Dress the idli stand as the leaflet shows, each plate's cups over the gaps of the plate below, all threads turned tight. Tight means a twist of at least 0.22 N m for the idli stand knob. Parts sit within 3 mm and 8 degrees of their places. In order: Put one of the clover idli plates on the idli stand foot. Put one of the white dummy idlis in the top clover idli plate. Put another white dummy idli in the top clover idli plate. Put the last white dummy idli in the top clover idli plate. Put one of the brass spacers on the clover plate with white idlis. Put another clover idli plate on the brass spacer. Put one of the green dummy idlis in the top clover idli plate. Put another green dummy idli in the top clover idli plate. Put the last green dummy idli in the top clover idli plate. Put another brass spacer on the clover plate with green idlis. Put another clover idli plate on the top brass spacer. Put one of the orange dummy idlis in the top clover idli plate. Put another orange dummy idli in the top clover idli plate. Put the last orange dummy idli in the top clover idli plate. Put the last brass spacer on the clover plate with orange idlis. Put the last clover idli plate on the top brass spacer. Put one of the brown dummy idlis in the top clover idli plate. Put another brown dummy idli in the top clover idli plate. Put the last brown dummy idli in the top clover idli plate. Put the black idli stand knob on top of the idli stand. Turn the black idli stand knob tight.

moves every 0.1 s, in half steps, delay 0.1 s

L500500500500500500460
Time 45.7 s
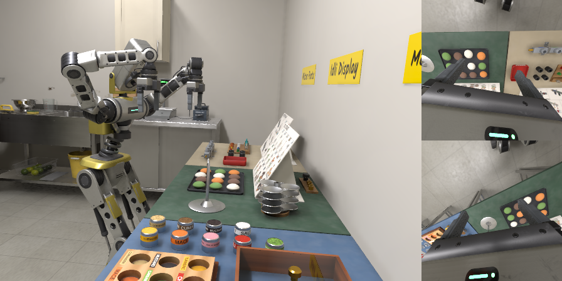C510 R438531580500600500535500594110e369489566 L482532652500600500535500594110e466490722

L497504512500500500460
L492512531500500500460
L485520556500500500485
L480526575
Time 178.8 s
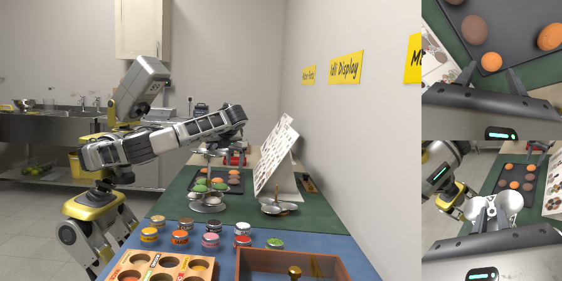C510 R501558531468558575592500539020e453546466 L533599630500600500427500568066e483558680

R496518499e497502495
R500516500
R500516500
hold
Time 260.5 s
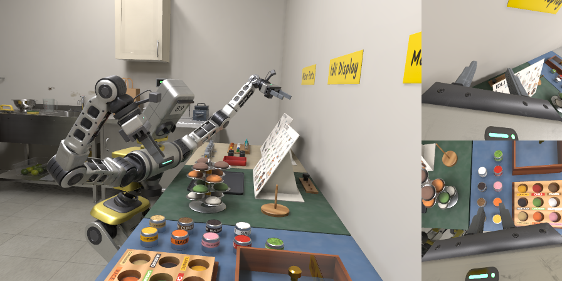C510 R461551455557582502503500400032e393564476 L602514653563536431426500433064e521548679

B500500432
B500500438
B500500446
L499500502 B500500454
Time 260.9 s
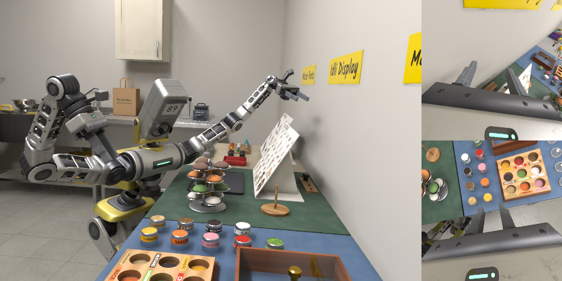C510 R436551452557582492486500401032e374564483 L609514622550536421415500447064e532548664

B500500462
R502500501 B500500472
L501500502 B500500482
R504500499 L500500506
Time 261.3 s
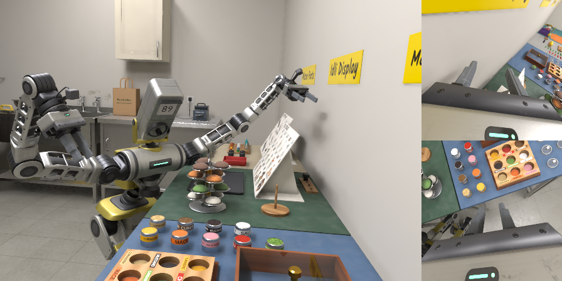C510 R420551452556582486476500403032e361564490 L611514603541536416410500456064e539548652

hold
hold
L501500498
hold
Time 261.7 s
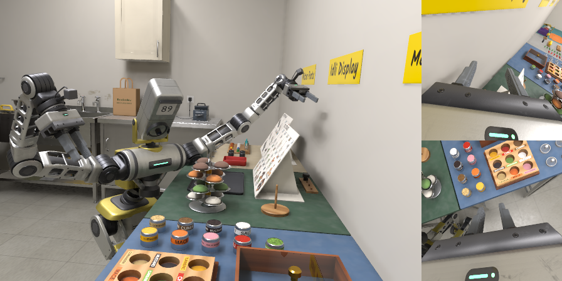C510 R420551452556582486475500403032e360564491 L611514603541536416410500456064e540548651

hold
hold
L507508506492502498494
L515516514485506494500
L524526525479508493494
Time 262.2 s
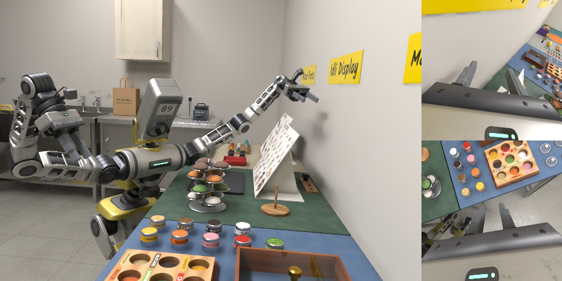C510 R420551452556582486475500403032e360564491 L611515603540533415410500457060e541550652

L526530527474510489500
L529534530470510488494
L531534533468512489500
L529532532470512490494
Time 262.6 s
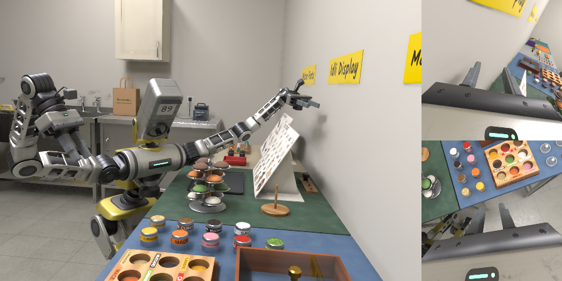C510 R420551452556582486475500403032e360564491 L617521609536514408407499463048e543562659

L529534532472510489500
L527542532478510490494
L522550526485510494500
L511554513498506499497
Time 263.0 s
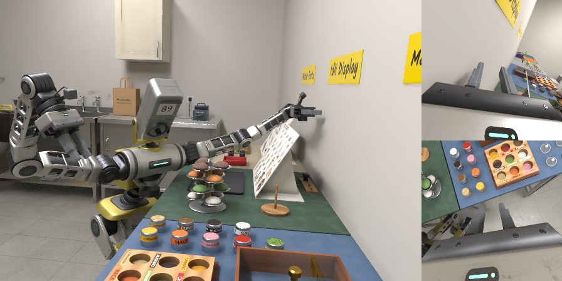C510 R420551452556582486475500403032e360564491 L623529616528492404404500472036e545569659

L503556505512504503500
L499558504517504505500
L499558502517504505500
L499562504517502505500
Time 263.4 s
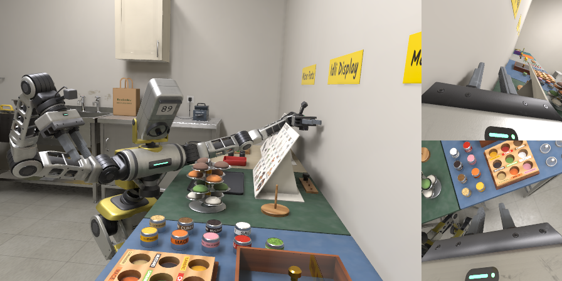C510 R420551452556582486475500403032e360564491 L625541618524496403403500476033e546571659

L495566503517504505500
L489574501516506502500
L485580500516508502500
L483584502515510504500
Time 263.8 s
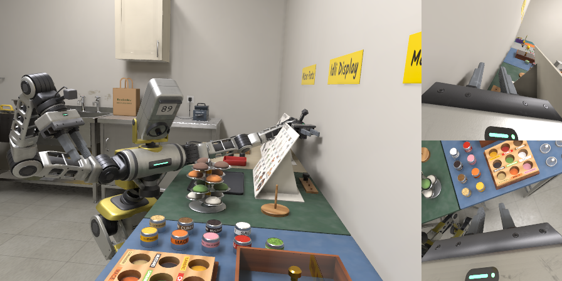C510 R420551452556582486475500403032e360564491 L623558619521510403402501479033e544578664

L481586501514510504500
L481586501514510502500
L481580501514510502500
L485564500510508501500
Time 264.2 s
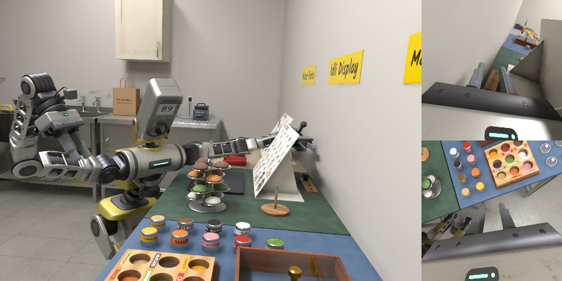C510 R420551452556582486475500403032e360564491 L620575619514520403401500486033e542582668

L489546501508506502500
L494524500
L498508499
hold
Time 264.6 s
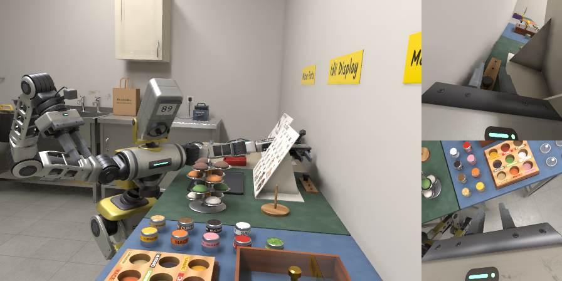C510 R420551452556582486475500403032e360564491 L617585619509526404400500490033e541584670

hold
L501516490500500500511
L501532482502500501500
L501540480
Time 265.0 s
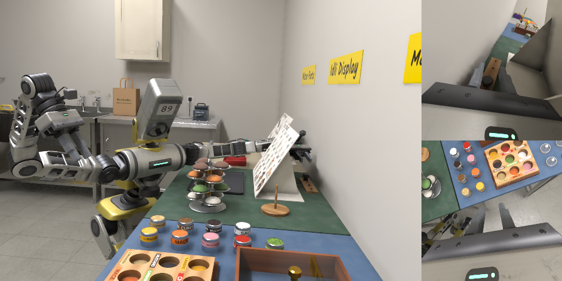C510 R420551452556582486475500403032e360564491 L617588618509526404400500490044e541585671

L501540480502502499500
L500538485
L501534490
L501530498
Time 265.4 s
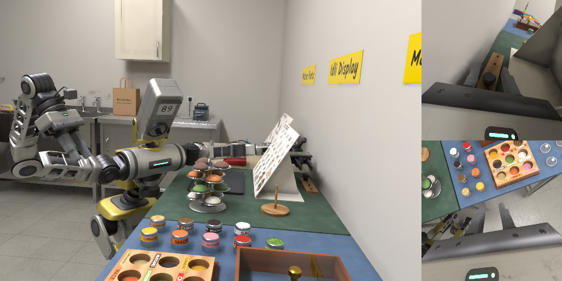C510 R420551452556582486475500403032e360564491 L617595614508527404400500491044e541587671

L500524500
L500514500
hold
hold
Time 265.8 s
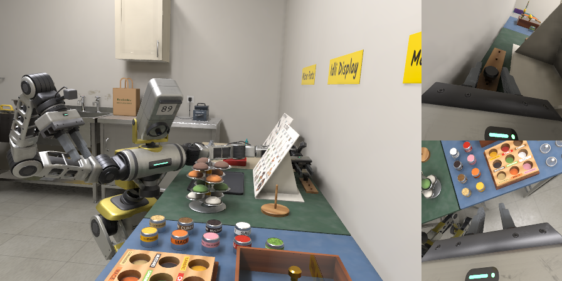C510 R420551452556582486475500403032e360564491 L617600614508527404400500491044e541588671

hold
L501504498
L501506498
hold
L500502500
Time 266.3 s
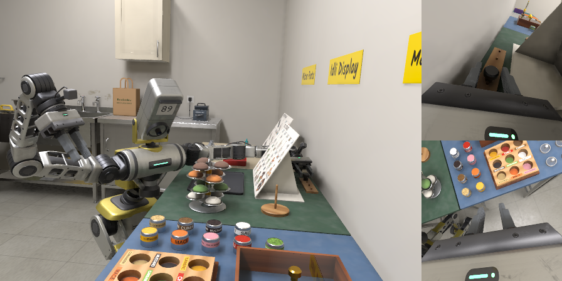C510 R420551452556582486475500403032e360564491 L617601614508527404400500491044e541588671

hold
hold
R500500500500500500514 L500500500500500500460
L500500500500500500460
L500500500500500500467
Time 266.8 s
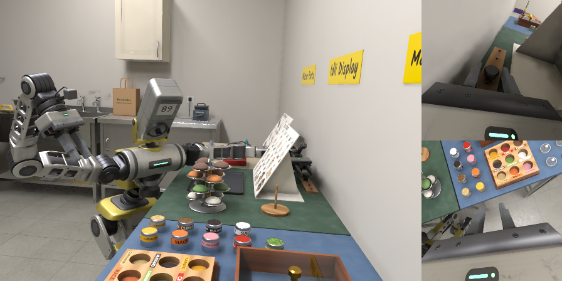C510 R420551452556582486475500403046e360564491 L617601614508527404400500491033e541588671

hold
R502500501500498500500 L500496500
R507502504498492501500 L499476502
R514504510495484503500 L498454506
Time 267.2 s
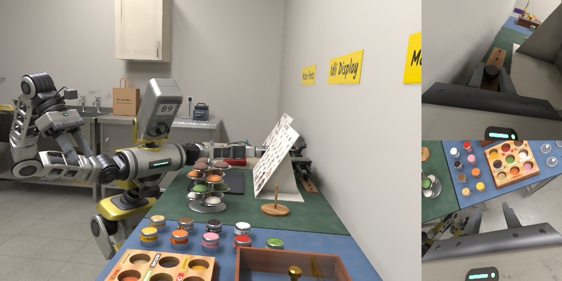C510 R420551452556582486476500403046e360564491 L617601614508528404400500491032e541588671

R521506516493476502500 L500434516498498499500
R526506519491470504500 L502422525494498500500
R527506522490466506500 L507412522490494499500
R527508522490466506500e506496500 L514406510488492499500e507476487
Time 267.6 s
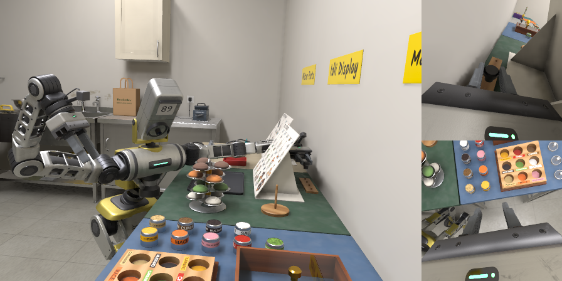C510 R426553456555583493499493400046e362563490 L618583618511524403401500489032e541585670

R528508520491466504500 L520402503486490496500
R530508520491464504500 L520400501485488496500
R530508520491464504500 L520402501484488498500
R527508522490466506500 L520404503484490498500
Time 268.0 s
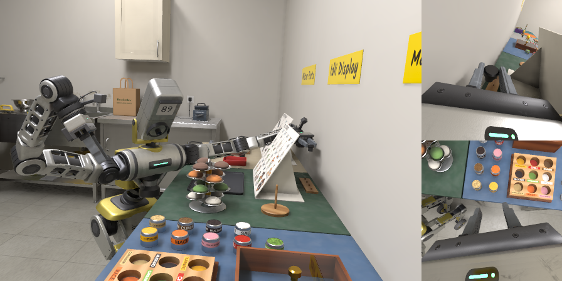C510 R432555461553585502526486405046e364561489 L622562619519513403402500481032e544578665

R527508522490466506500 L515412500483492495500
R527508522489466503500 L509422498483494495500
R527508522491464504500 L504430499485496496500
R528508520491464504500 L502432499485496496500
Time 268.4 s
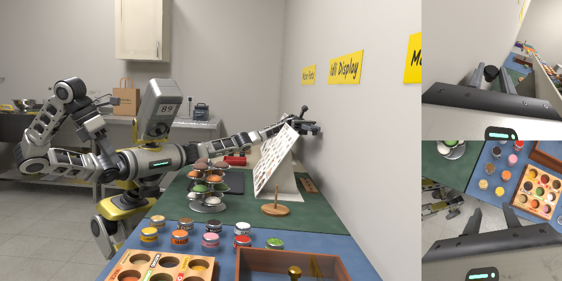C510 R438556466548587508551480416046e368559488 L624544619524500403403501476032e546571658

R528508520490466506500 L502434499483496495500
R527506522490466506500 L499436498483498495500
R528506520491466504500 L486436492490498497500
R526506519491466504500e519484499 L469440486499496502500
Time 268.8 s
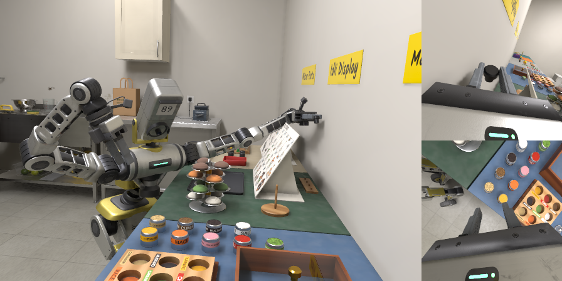C510 R444558470542590514571477434046e373557487 L623529618525490404403501474032e546567656

R526506519491466504500 L444452477511496505500
R526504519491468504500 L423470470523498506500
R525504517491468504500 L412482458527502507500
R524504519488466505500 L407488451523504506500
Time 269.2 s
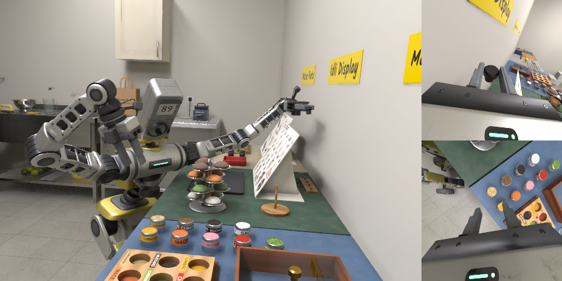C510 R450559474535592517586475456046e378553486 L608522611527504404404500473032e542570666

R526504519490466506500 L409502443518508503500
R528502520491466504500 L410512439512512501500
R528502518491466504500 L414520434508514502500
R527500517488466505500 L414524432504516501500
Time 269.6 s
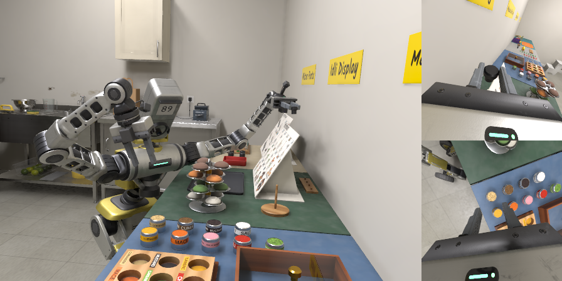C510 R456560478527595518595476482046e386550485 L589524598521514403402501479032e540574671

R527500517488466505500 L414526432504516501500
R526500519491466504500e532480504 L416526435504514499500
R527500517491464504500e531478508 L416524433504514499500
R527498517490464506500e532474512 L416526433504514501500e497498503
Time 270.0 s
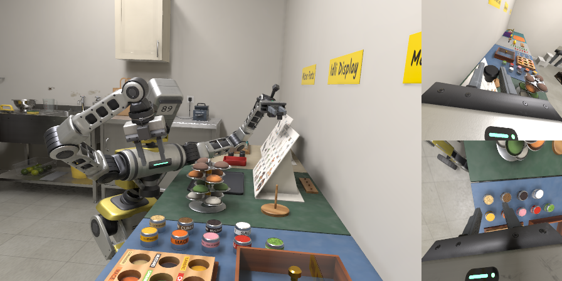C510 R462560482519597517597479510046e393546486 L570529583511517402401502489032e538576673

R528498518490466506500e531474514 L416526435504516501500
R528498518491466504500e528472518 L417524437502514501500
R527500517491466504500e528474518 L418524433504514501500
R527498517489466503500e528472520 L416524433504514499500
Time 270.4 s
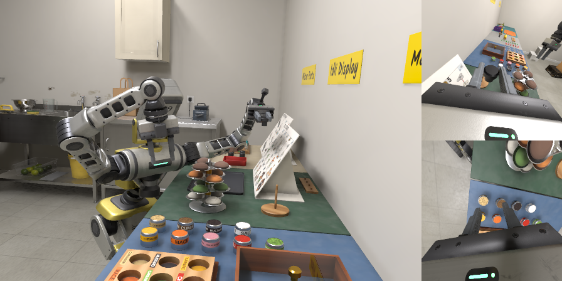C510 R467559486512598514593484534046e398542489 L554534570502520402400501499032e539576673

R527498517488466505500e530476518 L416524435504514499500
R527498517490466506500e533478517 L418524435502514501500
R527500515491466504500e532478521 L418524435502514501500
R527498515491466504500e532482521 L416526435504514499500
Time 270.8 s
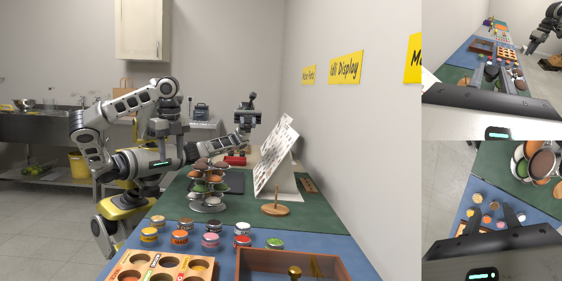C510 R473559489505600508581491558046e405536493 L536540556491522403400501509032e542572667

R527498515491466504500 L416524435504514499500
R528498513491468504500 L418524435504514501500
R520500511491474504500 L418526435504514501500
R514500510493482502500 L418526435502514499500
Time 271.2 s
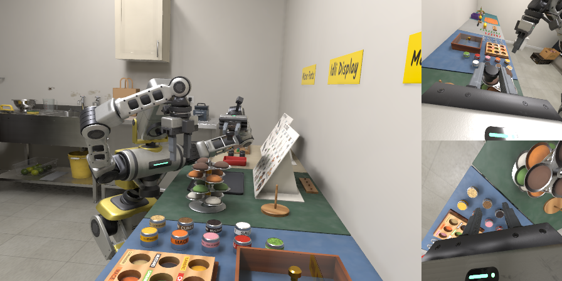C510 R479559493501600502564498577046e412534496 L517545541481525405402500520032e546567656

R507500504 L424530441502512499500e507468440
R502500501500498500500 L438534451502510501500
R500500500 L459536469502506501500
L479538484
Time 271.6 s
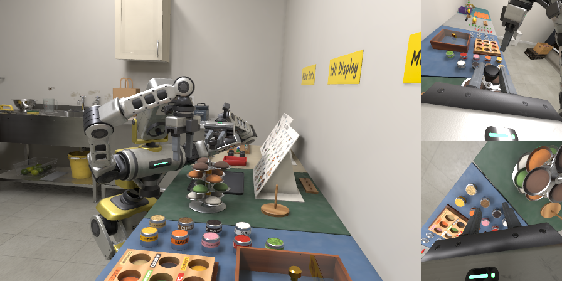C510 R480559493500600500560500580046e415533497 L501553529473528408404500528032e548560641

L493524496500502500500
hold
hold
L502500501
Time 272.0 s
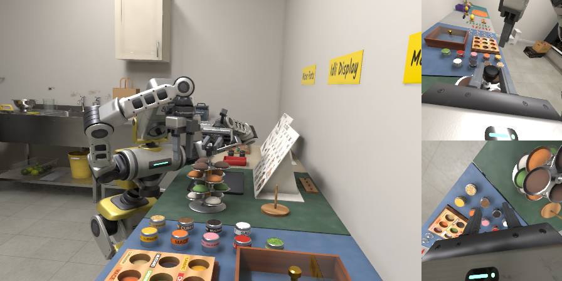C510 R480559494500600500560500580046e415533497 L500556528472528408404500529032e549561640

hold
L502506501
L502514499
L502516499
L500514500
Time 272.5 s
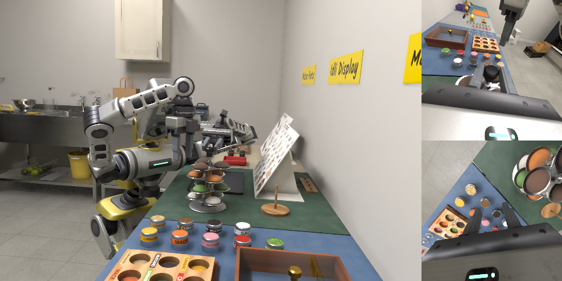C510 R480559494500600500560500580046e415533497 L501558528472528408404500529032e549562640

L500514500
L500514500
L500508500
hold
